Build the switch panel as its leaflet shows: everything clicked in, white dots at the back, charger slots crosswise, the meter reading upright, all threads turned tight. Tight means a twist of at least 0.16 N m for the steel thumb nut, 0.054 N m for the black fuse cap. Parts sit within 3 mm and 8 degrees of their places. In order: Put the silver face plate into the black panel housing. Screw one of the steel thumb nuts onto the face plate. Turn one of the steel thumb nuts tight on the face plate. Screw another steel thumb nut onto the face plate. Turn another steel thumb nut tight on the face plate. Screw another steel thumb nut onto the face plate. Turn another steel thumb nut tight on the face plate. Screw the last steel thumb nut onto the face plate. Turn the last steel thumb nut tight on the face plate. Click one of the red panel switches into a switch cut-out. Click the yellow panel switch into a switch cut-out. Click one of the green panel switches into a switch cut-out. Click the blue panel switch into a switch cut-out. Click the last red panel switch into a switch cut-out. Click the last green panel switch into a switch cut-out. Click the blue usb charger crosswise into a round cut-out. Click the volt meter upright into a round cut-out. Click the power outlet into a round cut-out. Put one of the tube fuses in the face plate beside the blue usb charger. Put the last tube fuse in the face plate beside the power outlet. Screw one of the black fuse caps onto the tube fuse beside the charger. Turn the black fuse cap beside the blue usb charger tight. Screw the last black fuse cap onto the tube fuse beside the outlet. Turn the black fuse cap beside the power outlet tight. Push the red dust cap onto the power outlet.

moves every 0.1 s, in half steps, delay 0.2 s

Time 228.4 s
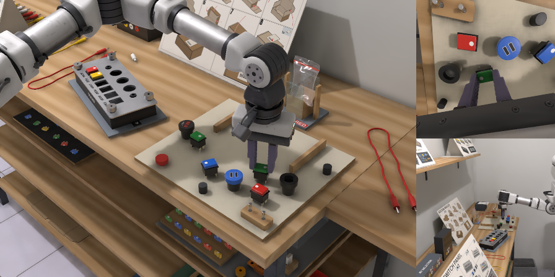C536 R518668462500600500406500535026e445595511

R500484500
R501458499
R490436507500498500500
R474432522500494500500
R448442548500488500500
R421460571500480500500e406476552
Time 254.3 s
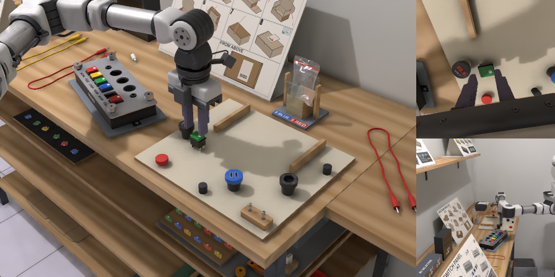C536 R485664490499600500572501431032e407611531

hold
R501508501
R501526501
R501532501
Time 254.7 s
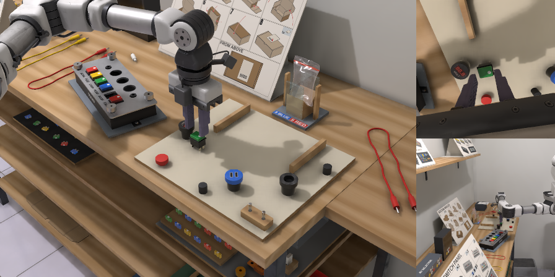C536 R485663490499600500572500431032e407611531

hold
hold
hold
hold
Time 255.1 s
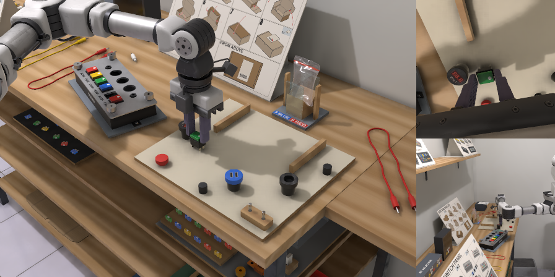C536 R486668490499600500572500431032e407613531

R500500500500500500468
hold
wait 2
R500496500
R500472500
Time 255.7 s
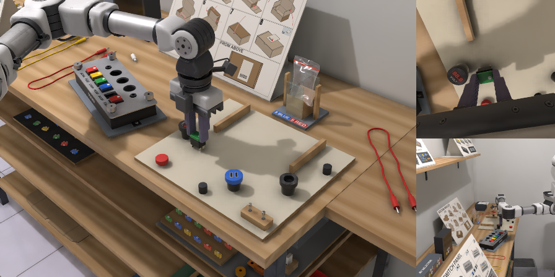C536 R486668490500600500572500431026e407613531

R497446503500498500500
R482432514500488500500
R462434530500474500500
R430448555500454500500
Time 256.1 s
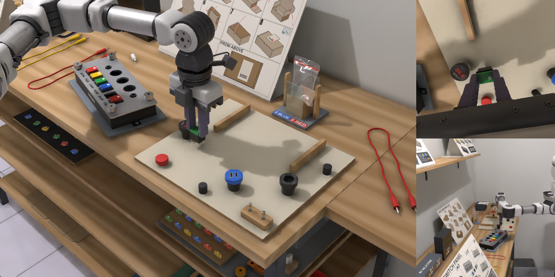C536 R485663490500600500572500431026e406610531

R406464576500436500500e381492508
R390482587500424500500
R386490588500418500500
R388496590500416500500
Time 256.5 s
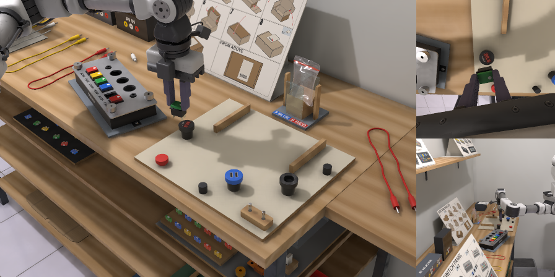C536 R473652500500600500589500455026e390605533

R388496590501416501500
R389502588500422503500
R395506582500430503500
R421514563500448500500
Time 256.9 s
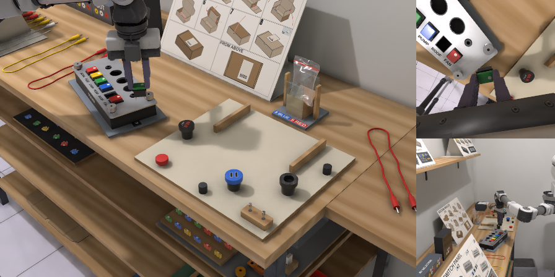C536 R450650518501600500599499511026e362605529

R449520540500468500500
R478516518501486501500
hold
R500500500
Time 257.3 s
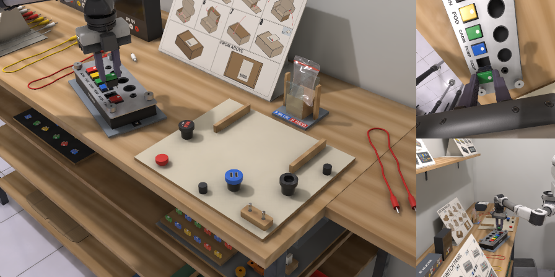C536 R434653531501600499588500547026e345606522

hold
hold
R501508501
R501516501
R500518500
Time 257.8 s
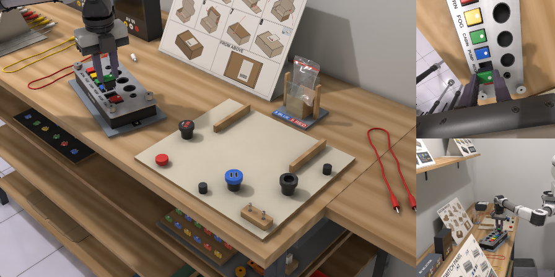C536 R433654532500600500587500549026e345607522

R501518499500502500500
R501518499
R500522500
R499524501e497522500
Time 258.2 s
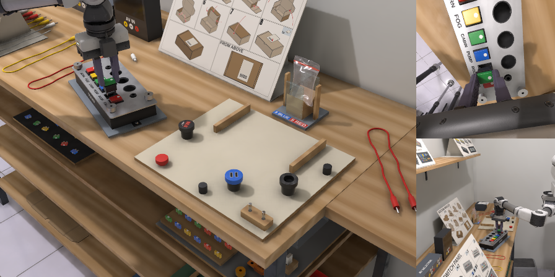C536 R433657532500600500587500549026e345608522

R500524500e497522500
R500524500e497514500
R500524500
R500522500
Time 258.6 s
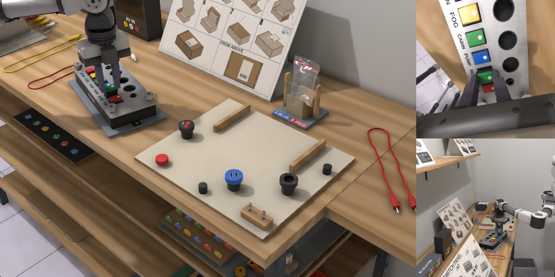C536 R433661532500600500588500548026e344612522

R500522500
R500524500
hold
hold
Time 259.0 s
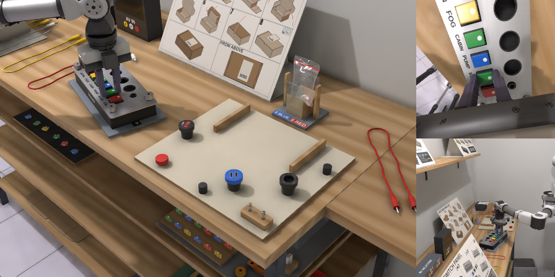C536 R433664532500600500588500548026e344613522

R501508499
R501498499
R501494499
hold
hold
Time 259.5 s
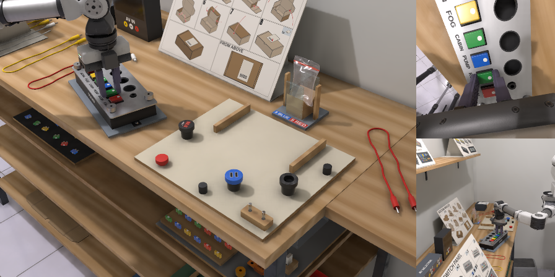C536 R433664532500600500588500548026e344612522

R501494499500500500521
hold
hold
hold
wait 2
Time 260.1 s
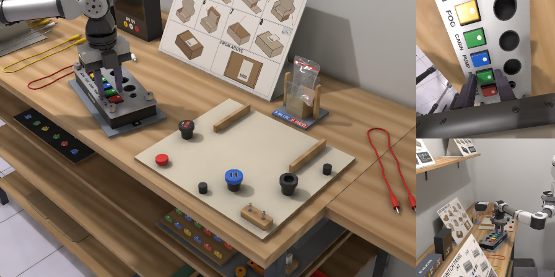C536 R433663532500600500588500548042e344612522

R500498500
R503480497
R511464488
R538462462500506500500
R566472431500512500500
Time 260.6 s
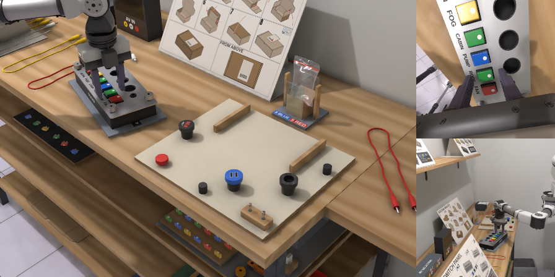C536 R433662531500600500588500548047e344611522

R587484409500516500500
R593494398500518500500e609490538
R596502395500520500500e623494534
R599506395500522500500e634498528
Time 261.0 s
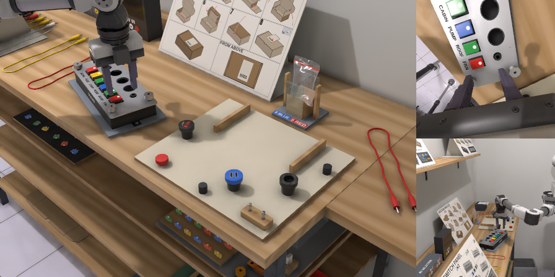C536 R444656520500600500591500542047e356607527

R599508395500522500500
R597510394499522499500
R598508397499522499500
R599508395500522497500
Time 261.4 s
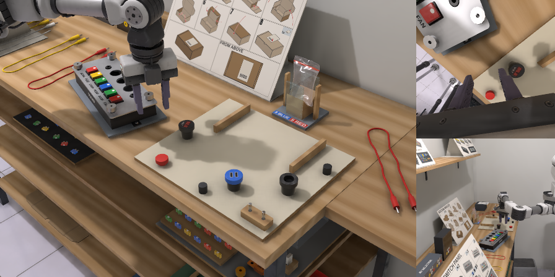C536 R464657499499600500596501529047e382606533

R599508395501522499500
R596510395501522499500
R595512397499520499500
R591516404499518499500
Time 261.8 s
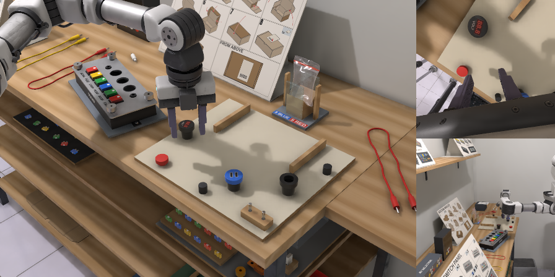C536 R484658478500600500599500514047e412604530

R569520428499512499500
R545522454501508499500
R520514481
hold
